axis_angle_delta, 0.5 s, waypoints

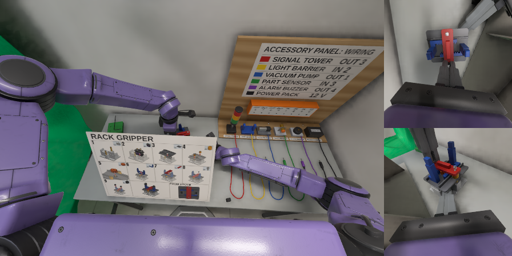R 454 15 871, 47 77 -42, 85 -52 0, 0. L 476 98 924, 0 0 -100, -100 -1 0, 5. Base. Head 1 58. Camera 119 2 1539, 54 1 -84, 3 -100 0

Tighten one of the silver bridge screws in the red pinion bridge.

right position: 0.0 -0.1 -0.4; rotation: -0.83 0.55 -0.05 0.6; gripper: 0.0
left position: 0.3 -0.1 0.0; rotation: 0.00 0.00 -1.00 17.3; gripper: 2.0
base: 0.0 0.0 0.0
